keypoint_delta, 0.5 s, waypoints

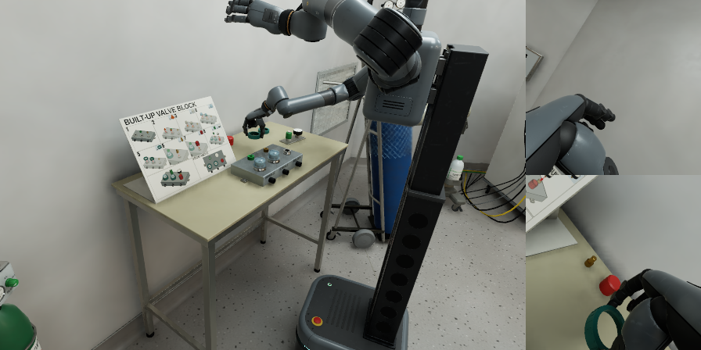R -12 561 1465, 3 99 14, -91 -3 41, 35, tips 16 9 124, 26 78 125, 6 45 64, -13 42 57. L -38 54 1099, -43 21 88, 88 32 35, 96, tips 17 13 122, 29 -106 123, 6 -107 125, -18 -107 121. Base. Camera 1493, 2 47 88, 100 -5 0

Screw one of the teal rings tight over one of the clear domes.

R519458307483500518504501484t502514499i499486498m500499501r500500500 L500500500 B500500500
